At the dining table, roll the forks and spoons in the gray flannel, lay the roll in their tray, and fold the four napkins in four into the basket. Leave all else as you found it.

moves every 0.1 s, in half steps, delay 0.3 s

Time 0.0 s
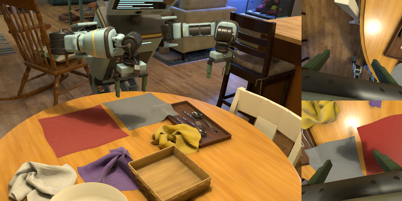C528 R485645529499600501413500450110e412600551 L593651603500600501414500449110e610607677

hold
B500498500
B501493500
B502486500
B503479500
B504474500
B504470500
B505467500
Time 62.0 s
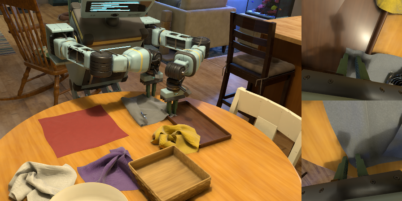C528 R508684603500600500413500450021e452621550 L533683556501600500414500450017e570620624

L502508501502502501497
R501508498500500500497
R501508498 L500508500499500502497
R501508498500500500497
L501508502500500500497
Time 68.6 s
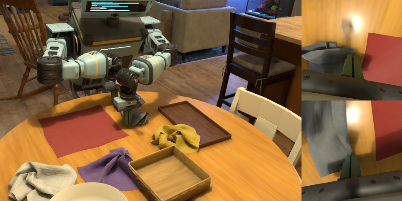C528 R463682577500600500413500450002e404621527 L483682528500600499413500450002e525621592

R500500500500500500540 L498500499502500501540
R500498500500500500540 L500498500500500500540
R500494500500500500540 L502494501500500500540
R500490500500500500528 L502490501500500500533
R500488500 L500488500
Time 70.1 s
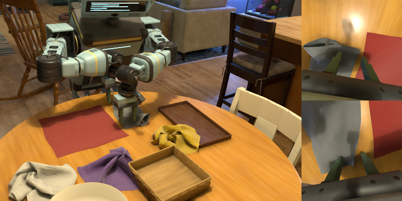C528 R463679577500600500413500450050e404619527 L483678528500600500413500450050e525619592

R441488467e418482502 L525474515
R449470467 L526474520
R462452466 L525478522
R468442466 L523484521
R467442464 L519490520
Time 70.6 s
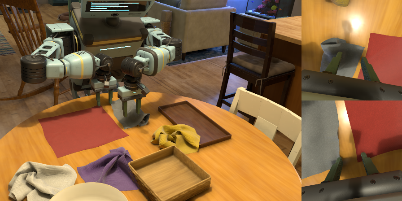C528 R450681571500600501413500450050e389619526 L487670531500600500413500450050e530615594

R464448459 L517494519500502500500e527490514
R463454454 L517496519500504500500e524490511
R463456452 L515496519500504500500
R465458449498500499500 L515498519500504500500
R465460447 L514496518500504500500
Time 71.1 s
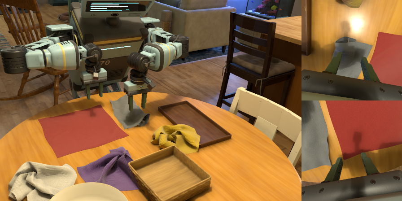C528 R441666561500600501413501450050e371612529 L493667536500600500413500451050e538612598

R465464447 L512498518500504500500
R467468447e461492522 L510498515500504500500
R472474451e470490519 L507500512
R477480456 L503500511502502501500
R481486465 L502500509502502501500
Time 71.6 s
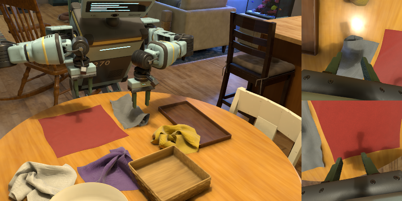C528 R431656547501600500413501450050e356611535 L496666541500600499411500454050e544611601

R486490475 L502502507
R493494488
hold
hold
hold
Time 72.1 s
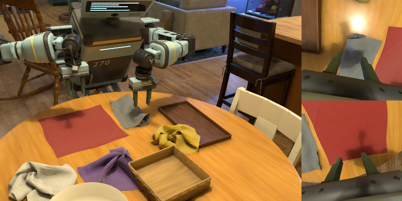C528 R426651537501600500413501450050e349610539 L497666544500600500410500456050e547611603

hold
R502500501
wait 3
L493500519500502500538
L484500541500504500500
R500500500 L478500556500506500500
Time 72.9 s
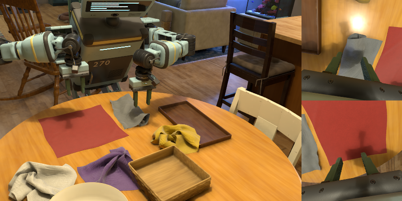C528 R426651537500600500413500450050e350610539 L497666544500600500410500456050e547611603

L475504561500508500500
L474512555e514498510
L477518545500502500500
L483520531
L490520520
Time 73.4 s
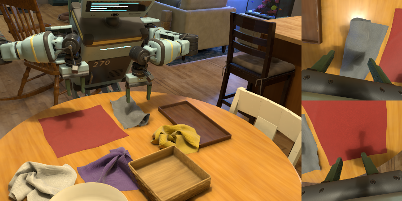C528 R426651537500600500413500450050e349610539 L492667556500600500408500460088e551612605

L495514509
hold
hold
hold
L500512500
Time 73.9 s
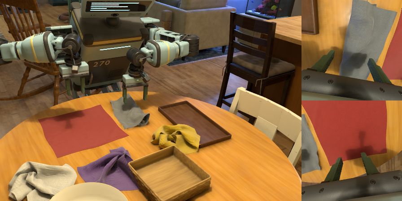C528 R426651537500600500413500450050e349610539 L489671562500600500408500460088e552613606

L498526499
L498536499
L499538498
L499536498
L498532499
L498524499
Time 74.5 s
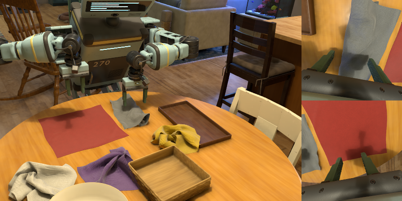C528 R426651537500600500413500450050e349610539 L489675562500600500408500460088e552616606

L498516499
L501510498
L500504500
hold
hold
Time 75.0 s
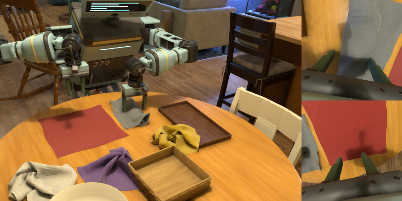C528 R426651537500600500413500450050e350610539 L488683562500600500408500461088e551620605

L500500500500500500496
hold
L500500500500500500496
L500500500500500500496
L500500500500500500496
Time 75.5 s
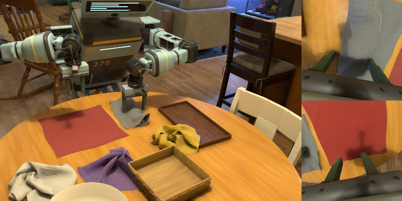C528 R426651537500600500413500450050e350610539 L488684562500600500408500461084e551620605

L500500500500500500496
L500500500500500500496
L500500500500500500496
L500500500500500500496
L500500500500500500496
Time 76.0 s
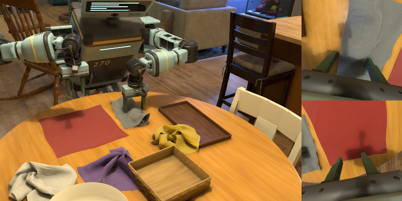C528 R426651537500600500413500450050e349610539 L488684562500600500408500461074e551620605

L500500500500500500496
L500500500500500500496
L500500500500500500496
L500500500500500500496
L500500500500500500496
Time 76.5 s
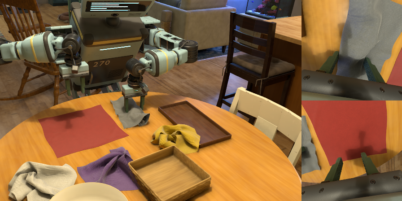C528 R426651537500600500413500450050e349610539 L488684562500600500408500461065e551620605

L500500500500500500496
L500500500500500500496
L500500500500500500496
L500500500500500500496
L500500500500500500496
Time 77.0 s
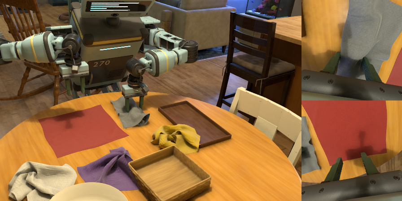C528 R426651537500600500413500450050e349610539 L488684562500600500408500461057e551620605

L500500500500500500496
L500500500500500500496
L500500500500500500496
L500500500500500500496
L500500500500500500496
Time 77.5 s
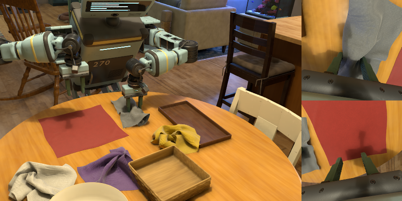C528 R426651537500600500413500450050e349610539 L488684562500600500408500461045e551620605

L500500500500500500496
L500500500500500500496
L500502500500500500496
L500502500500500500496
L500500500501500498496
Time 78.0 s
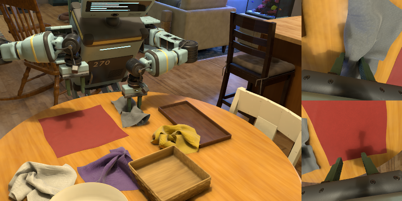C528 R426651537500600500413500450050e350610539 L488684562500600500408500461035e551620605

L500500500501500498496e497492497
L500500500500500500496e500492500
L502500501500500500496
L502500501500500500496
L500500500500500500496
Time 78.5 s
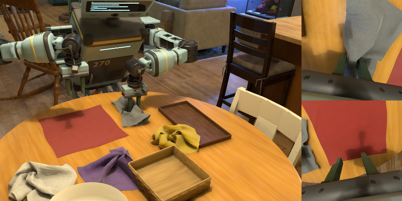C528 R426651537500600500413500450050e350610539 L488684562500600500408500460026e551620605

L500500500500500500496
L500500500500502500496
hold
L500500500500500500496
hold
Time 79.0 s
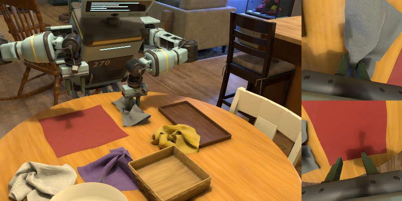C528 R426651537500600500413500450050e350610539 L488684562500600500408500460020e551619605

L500500500500500500496
hold
L500500500500500500496
hold
hold
